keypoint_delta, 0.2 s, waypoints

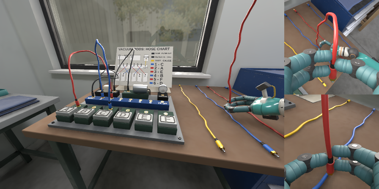R 388 209 381, -33 39 86, 88 -20 43, 4, tips 0 -13 129, 12 7 130, -12 9 131. L 229 -204 290, 67 70 24, 53 -23 -82, 2, tips 0 12 129, 12 -6 132, -12 -8 130. Base. Head 0 23. Camera 250, 0 39 92, 100 0 0

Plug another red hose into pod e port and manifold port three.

R495455492503499501495501497t500511494i500492496m500491495 L456533500503494509509491503t500489493i500511493m500508496
